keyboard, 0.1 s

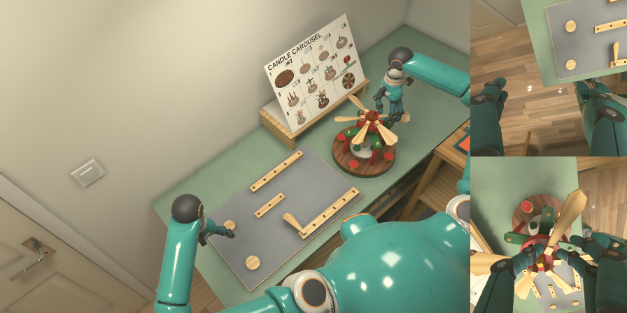R 385 1046 856, -4 100 -7, 44 -5 -90, 29, tips 0 -16 145, 12 41 146, -12 20 147. L -218 972 372, -1 100 0, 93 1 38, 126, tips 0 75 145, 12 -74 147, -12 -74 147. Base. Camera 1286, -12 82 56, 99 14 0

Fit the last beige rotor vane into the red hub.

R> a7 r15 s7
